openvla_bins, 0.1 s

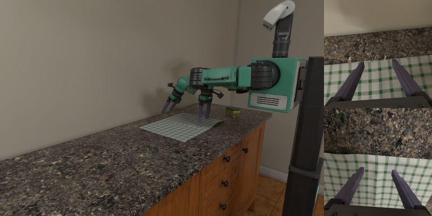R 239 60 1169, -6 95 30, -67 18 -72, 70. L 34 16 1347, -41 72 55, 66 -18 73, 70. Camera 405, 0 -97 -24

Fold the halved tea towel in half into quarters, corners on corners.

128 128 128 128 128 128 224 128 128 128 128 128 128 224
